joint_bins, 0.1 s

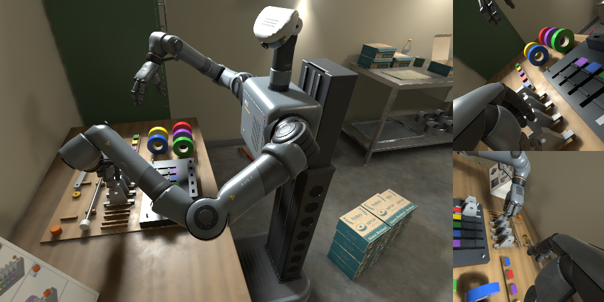R joints 10 79 23 127 101 -85 0, 463 -303 262, 0 0 -100, 75 66 0, 96, tips 17 -13 122, 29 106 123, 6 107 125, -13 41 67. L joints 58 34 -35 87 90 -84 -41, 596 25 117, 0 -3 -100, 6 100 -3, 28, tips 16 -25 124, 26 -69 125, 6 -69 125, -13 -40 67. Torso joints 616. Base. Camera 394 718 673, -20 -80 -56, -97 23 2

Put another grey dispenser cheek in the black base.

128 128 128 128 128 128 128 255 128 128 128 128 128 128 128 128 128 128 128 128 128 128 128 128 128 128 128 67 128 126 128 128 130 128 128 130 128 128 128 128 128 128 128 128
